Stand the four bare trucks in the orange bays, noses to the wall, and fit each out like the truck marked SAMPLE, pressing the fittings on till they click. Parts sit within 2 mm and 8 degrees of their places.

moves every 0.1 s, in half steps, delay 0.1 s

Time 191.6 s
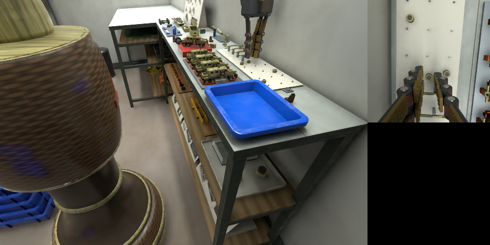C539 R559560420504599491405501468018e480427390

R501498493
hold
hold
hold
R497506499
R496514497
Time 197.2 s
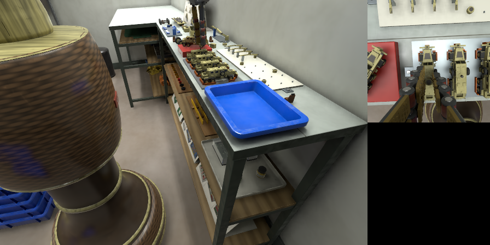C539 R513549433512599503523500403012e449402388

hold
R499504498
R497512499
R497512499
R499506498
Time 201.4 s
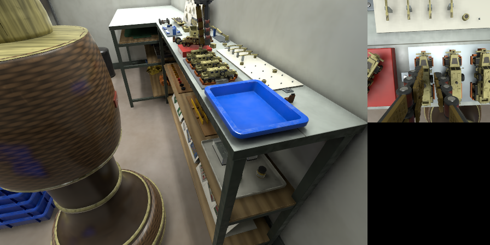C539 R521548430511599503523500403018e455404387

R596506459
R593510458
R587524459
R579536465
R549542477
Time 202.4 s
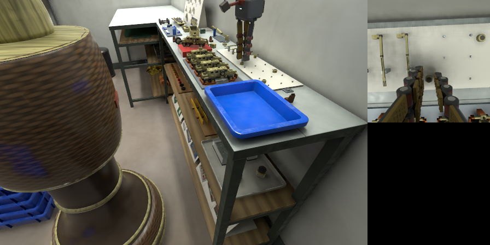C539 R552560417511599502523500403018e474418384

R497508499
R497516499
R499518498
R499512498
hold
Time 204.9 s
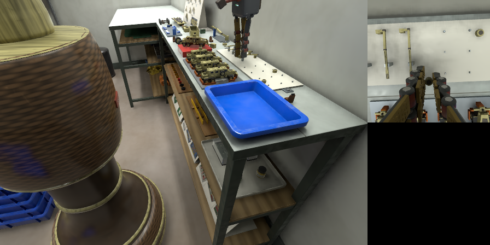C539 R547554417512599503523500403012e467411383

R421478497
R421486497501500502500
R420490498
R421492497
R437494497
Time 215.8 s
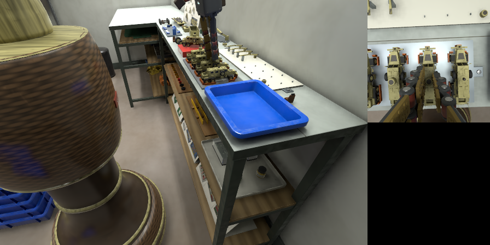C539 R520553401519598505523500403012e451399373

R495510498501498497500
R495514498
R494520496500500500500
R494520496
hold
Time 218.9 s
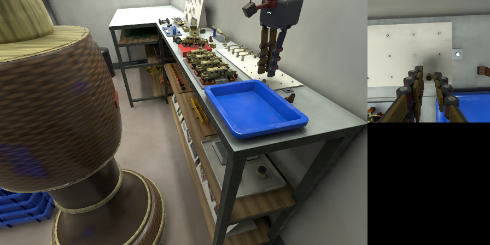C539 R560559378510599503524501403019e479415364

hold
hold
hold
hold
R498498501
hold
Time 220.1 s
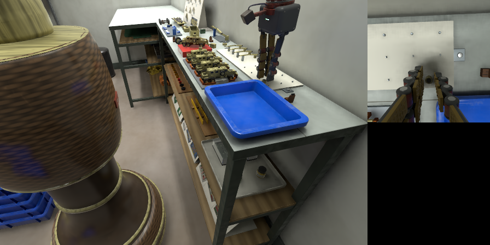C539 R560562378511599503524500403019e480417364

R499504498
hold
hold
R497496499500500500488
hold
hold
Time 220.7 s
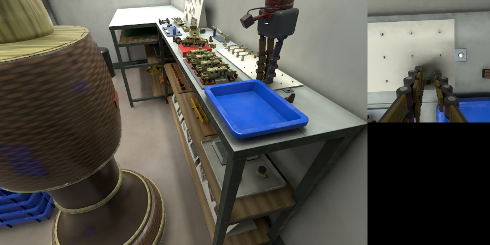C539 R560564378511599503524500403019e481418364

hold
hold
hold
hold
hold
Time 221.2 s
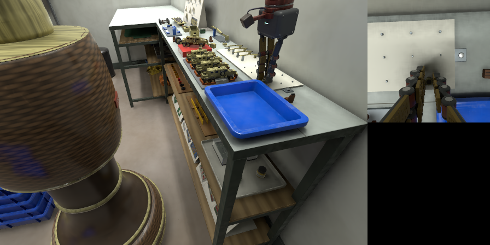C539 R560564378511599503524500403012e481418364

hold
hold
R499484498
R496470500
R481452502
R462446505
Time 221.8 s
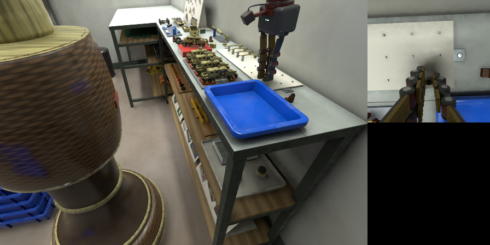C539 R559560378511599503524500403012e477414364

R443450510
R427464515
R422476517
R421484515
R420492514
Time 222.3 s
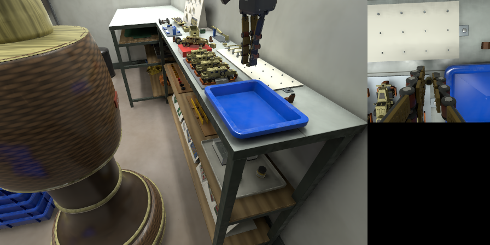C539 R541550381512599503524500403012e463402365

R422494513
R434496511
R453496509
R477498502
R493498499
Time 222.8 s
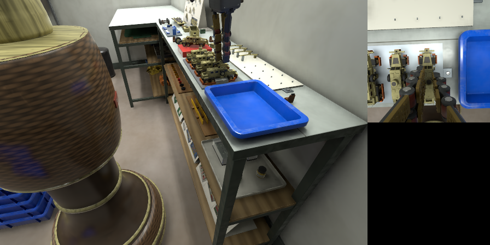C539 R525549385512599503524500403012e455398366

R499498498502502499500
hold
R496496497500500500500
hold
hold
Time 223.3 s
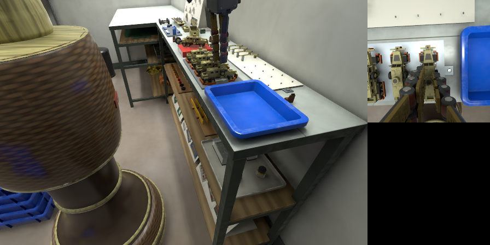C539 R525550385512599503523500403012e455398366

R499504498
R499512498502500499500
R498512496
R498506496
hold
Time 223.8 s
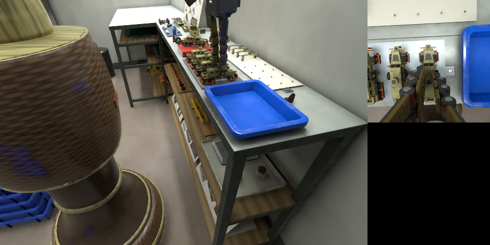C539 R525552385512599504523501403012e456399366

R499500498
hold
hold
hold
hold
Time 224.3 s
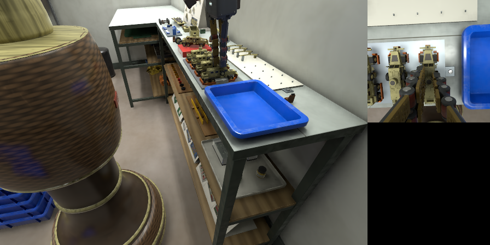C539 R525553385512599504523501403012e456400366

hold
hold
R498496496
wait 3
R497504499
R497510499
R496514497
R495520498
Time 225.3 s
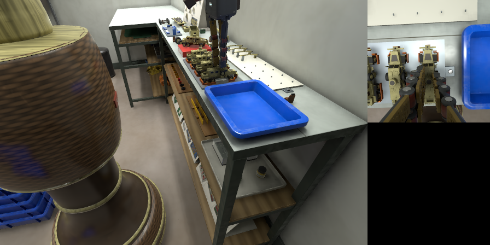C539 R525553385512599504523501403012e457400366

hold
R494518496500500500500
hold
hold
R496508497
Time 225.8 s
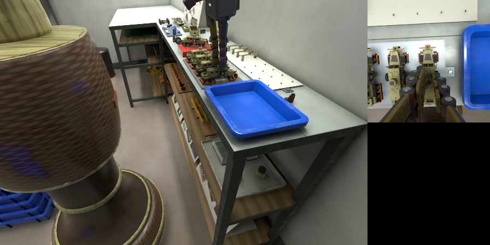C539 R525553385513599504523501403012e457400366

R499498498500500500510
R499496498500500500506
hold
R496496497
hold
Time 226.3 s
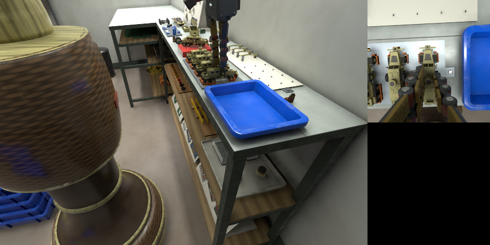C539 R525553385512599503523501403021e456400366

hold
hold
hold
R499484498
R502474504
R510474526
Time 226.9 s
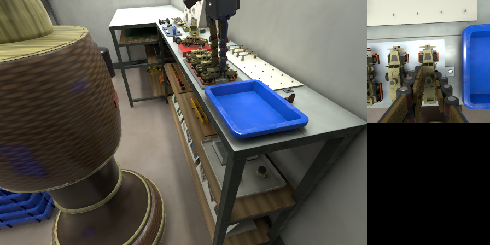C539 R525552385512599503523501403018e456399366

R521482550500500500494
R533490570
R537496582
R539498588501500497500
R538496588
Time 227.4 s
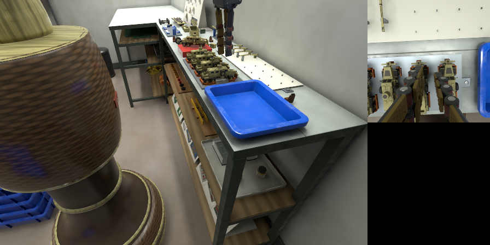C539 R532549402512599503523500403018e460402376

R538494588
R539496588
R541496587
R539496588
R539496588
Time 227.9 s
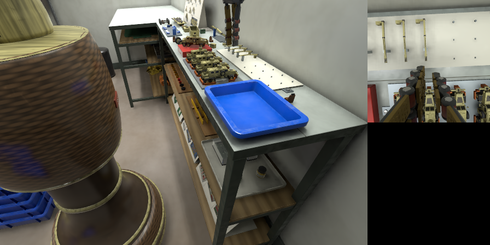C539 R544548427513599503523500403012e467410389

R539498588
R539498588503500496500
R539502588
R537512582
R532522573501498497500
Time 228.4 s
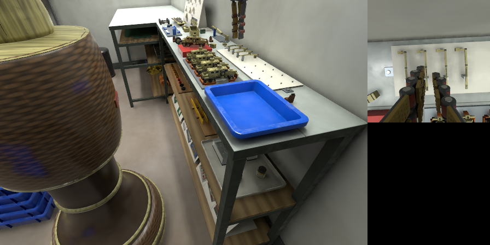C539 R553549450514599503523500403012e472419399

R522530547
R510528522
R502514504
R498500496
Re503526501
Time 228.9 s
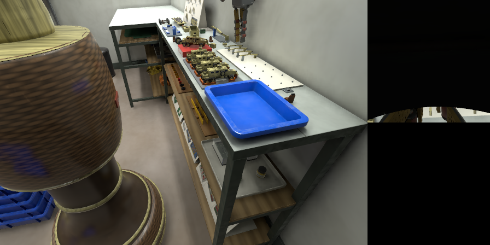C539 R559556462515599503523500403012e477430407

R498498496
hold
R499498498
R498506496
R498514496
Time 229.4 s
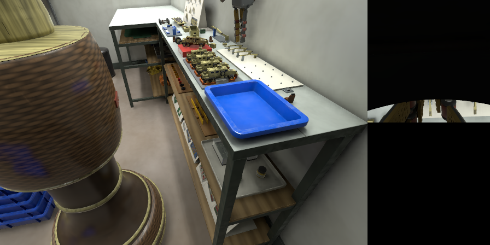C539 R559557462515599504523500403012e476431407

R498518496
R499514498
R499506498
hold
R496494497500500500487
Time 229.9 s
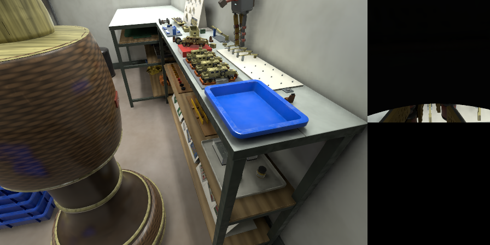C539 R559561462515599504523500403012e477434407

hold
R499496498
hold
hold
hold
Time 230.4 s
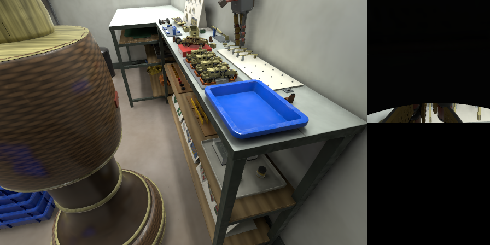C539 R559561462515599504523500403003e477434407

hold
hold
hold
hold
R499484498
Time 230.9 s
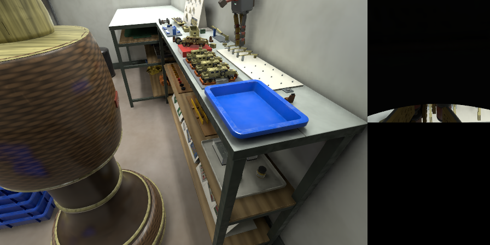C539 R559561462515599504523500403002e477434407

R498470496
R496452495
R488446488
R468458471
R446478452
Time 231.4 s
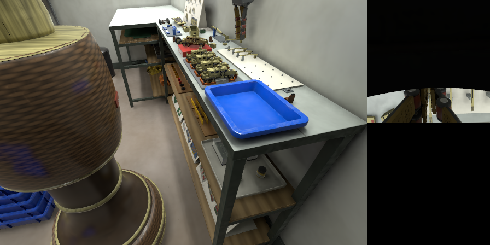C539 R557551460515599504523500403002e473425404

R431492440500502500500
R427494435
R424498434
R425498436
R428500437
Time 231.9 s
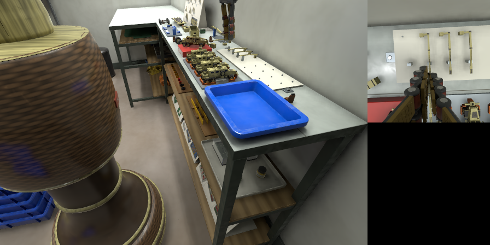C539 R539550444516599504523501403002e462411394

R432500441
R448504456
R469508473
R485508487
hold
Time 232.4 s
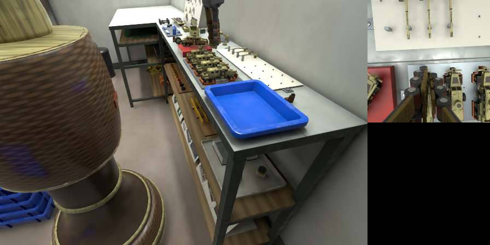C539 R525552432515599504523500403002e456406390

hold
R498494496
hold
hold
R499504498
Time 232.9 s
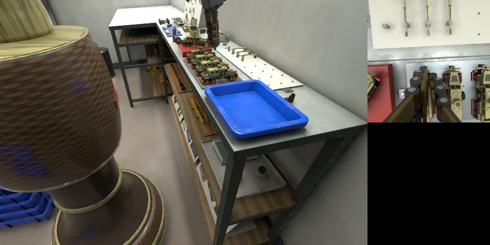C539 R525552432515599504523500403002e456406389

R499512498
R499510498
R499504498
R498502496
R498502496
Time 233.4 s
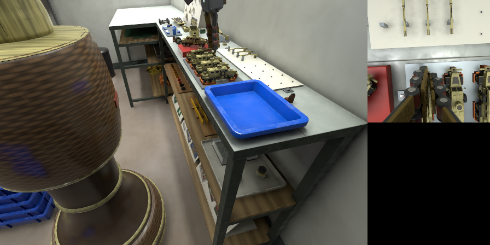C539 R525555432515599504523500403002e457408390

hold
hold
hold
R497500499
R497504499
R496506497500502500500
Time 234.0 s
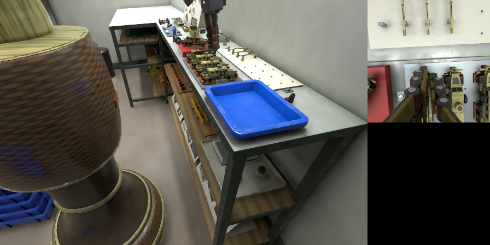C539 R525556432515599504523500403002e458408390

R496508497
R496506497500500500500
hold
hold
R499500498
R499496498500500500510
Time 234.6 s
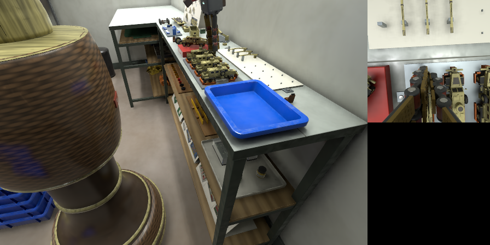C539 R525556432515599504522500402002e458409391

R499496498502500499507
hold
R498496496
hold
hold
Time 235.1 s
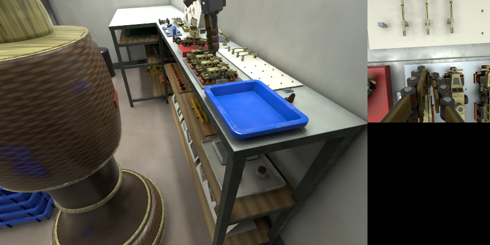C539 R525556432516599504522501403013e458408390

hold
hold
R499486498
R504474500
R525474510
R549480523
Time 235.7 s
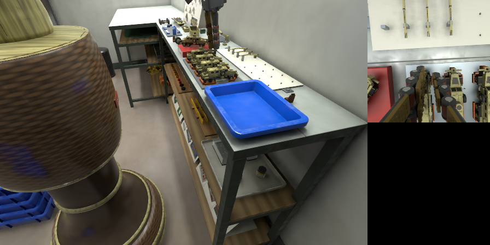C539 R527552433516599504522501403013e457407390

R570490535
R579496540
R581498541500500500500
R584496542
R581500541500498500500
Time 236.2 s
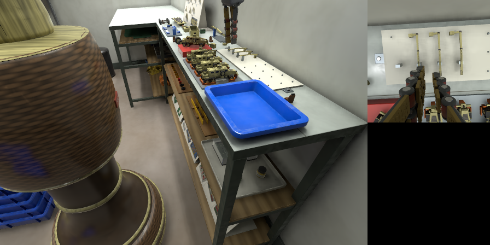C539 R549552444515599504522500402013e470418397

R574508536
R551518524
R527520514
R509510505
hold
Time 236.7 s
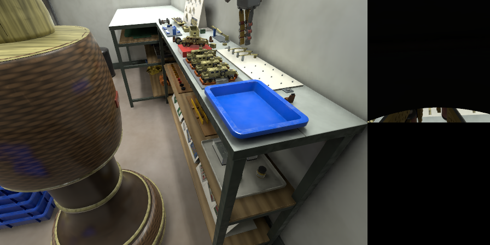C539 R561556451514599503523500403013e478428401

hold
hold
R499508498
R499516498
R496518497
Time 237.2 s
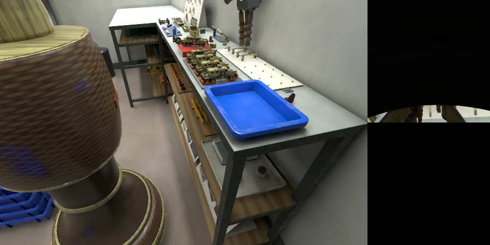C539 R561559451514599504523500403013e478430401

R499512498
hold
R499498498
R496496497500500500487
R496496497
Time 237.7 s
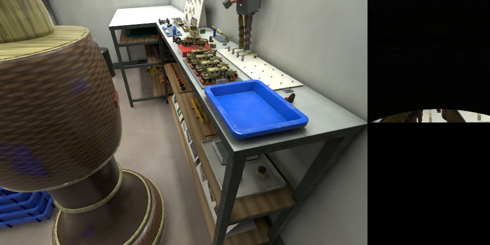C539 R561561451514599503523500403013e479431402

hold
hold
hold
hold
hold
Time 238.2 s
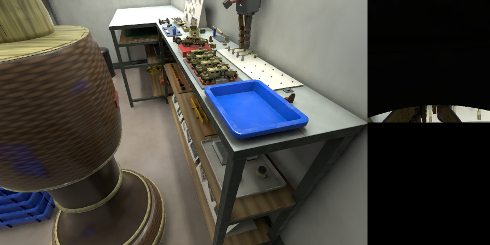C539 R561561451514599503523500403003e479431402

hold
hold
hold
hold
hold
R499484498
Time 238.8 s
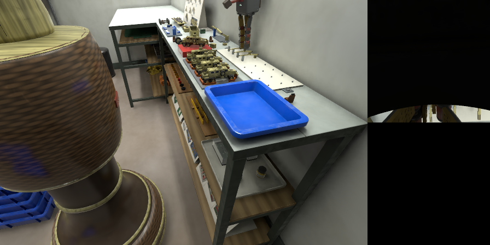C539 R561561451514599503523500403002e479431402

R498468496
R495452494
R486446485
R468458464
R449480444
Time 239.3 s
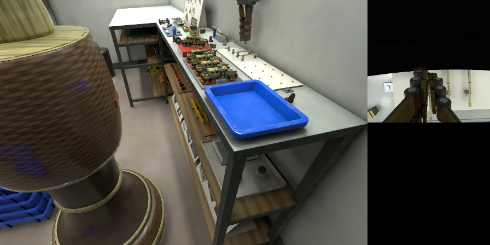C539 R558551448515599504523500403002e474422398

R436494431
R432496426
R429498425
R429498425
R432498426500500500500
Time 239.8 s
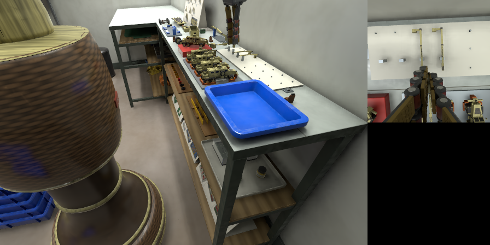C539 R542550430515599504523500403002e466411390

R436500431
R451506448
R469510468
R486508485
hold
